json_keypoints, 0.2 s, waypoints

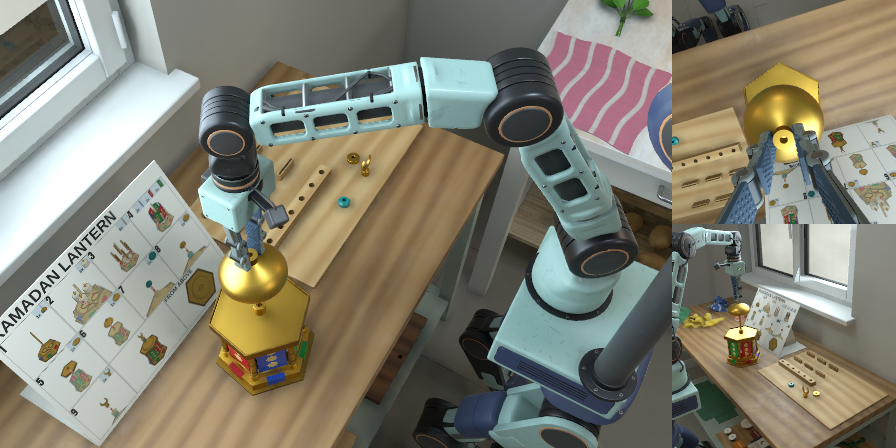R 480 299 339, 0 0 -100, 1 100 0, 23. Base. Camera 70 757 1242, 29 -51 -81, -87 -50 1
{"arm": {"points": [479.9, 298.9, 458.7, 479.7, 277.7, 338.6, 480.3, 320.8, 338.7]}, "base": [0.0, 0.0, 0.000]}

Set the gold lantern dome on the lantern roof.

{"arm": {"points": [479.9, 298.9, 442.7, 479.8, 289.1, 322.6, 480.1, 309.4, 322.7]}}
